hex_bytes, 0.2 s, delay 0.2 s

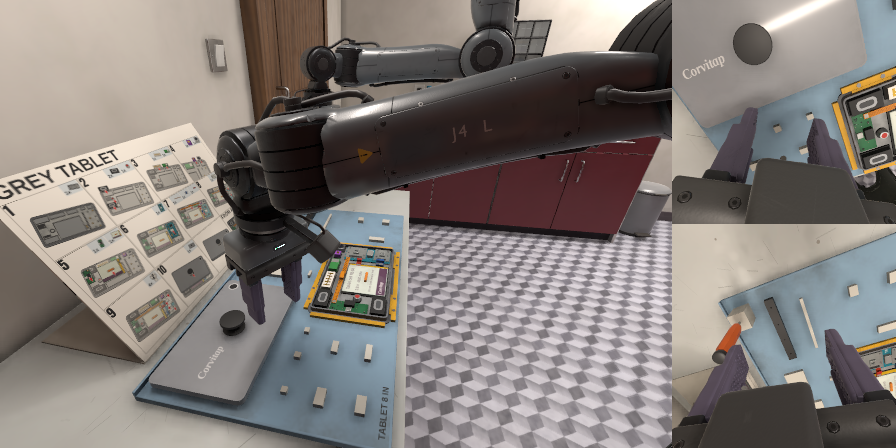R -44 220 784, -2 100 -1, 93 1 -37, 75. L -90 303 342, -3 100 6, 71 -2 70, 50. Base. Camera 395, -1 47 88, 100 1 0

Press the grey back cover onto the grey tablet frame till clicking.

7C19F381E8457BB3F60118EF76B8328197BE7C078F800800800
